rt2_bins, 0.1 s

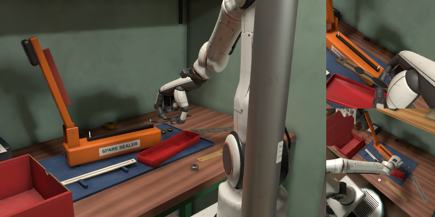R 527 -149 108, 3 14 -99, 99 9 5, 6, tips 24 47 154, 26 84 156, 9 64 89, -15 60 80, -31 59 72. Camera -309 541 507, 75 -59 -30, -62 -78 -1

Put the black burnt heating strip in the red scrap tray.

0 126 126 118 128 128 128 255 128 128 128 128 128 128 128 128 128 128 128 128 128 128 128
